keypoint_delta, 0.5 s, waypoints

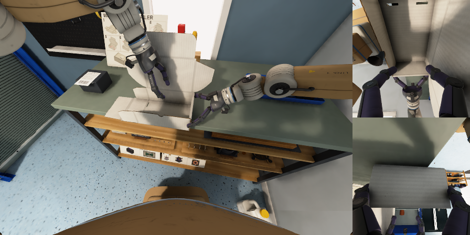R 59 382 339, -80 59 9, -13 -2 -99, 126, tips 0 -86 137, 0 81 140. L -44 287 365, 37 93 -6, 18 -1 98, 63, tips 0 41 146, 0 -39 146. Base. Head 0 52. Camera 433, 0 79 62, 100 0 0

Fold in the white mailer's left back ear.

R500500500501500500501500500t500524509i500462509 L493499501499500504497500495t500500500i500500500 B500500500
